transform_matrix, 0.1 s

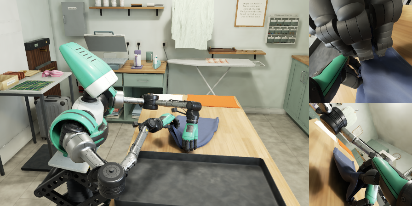R 475 62 269, 47 43 -77, 29 75 59, 0, tips 15 50 123, 22 62 126, 4 60 126, -13 54 122, -28 56 109. L 558 47 168, 6 24 -97, 24 94 24, 14, tips 16 -31 124, 21 -59 125, 4 -61 125, -13 -56 122, -28 -58 109. Base. Camera 482 -1138 879, -7 93 -37, 100 8 0
right matrix: -0.835 0.288 0.469 0.475 0.500 0.752 0.429 0.062 -0.229 0.592 -0.772 0.269; gripper: 0.000; thumb: 0.015 0.050 0.123; index: 0.022 0.062 0.126; middle: 0.004 0.060 0.126; ring: -0.013 0.054 0.122; little: -0.028 0.056 0.109
left matrix: -0.969 0.240 0.061 0.558 0.247 0.940 0.235 0.047 -0.001 0.243 -0.970 0.168; gripper: 0.014; thumb: 0.016 -0.031 0.124; index: 0.021 -0.059 0.125; middle: 0.004 -0.061 0.125; ring: -0.013 -0.056 0.122; little: -0.028 -0.058 0.109
base: 0.000 0.000 0.000

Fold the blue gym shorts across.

right matrix: -0.835 0.288 0.469 0.475 0.500 0.752 0.428 0.061 -0.229 0.592 -0.772 0.270; thumb: 0.019 0.078 0.108; index: 0.020 0.043 0.119; middle: 0.005 0.050 0.121
left matrix: -0.969 0.240 0.061 0.558 0.248 0.940 0.235 0.048 -0.001 0.243 -0.970 0.166; gripper: 0.000; thumb: 0.019 -0.058 0.113; index: 0.020 -0.044 0.119; middle: 0.004 -0.053 0.122; ring: -0.013 -0.055 0.122
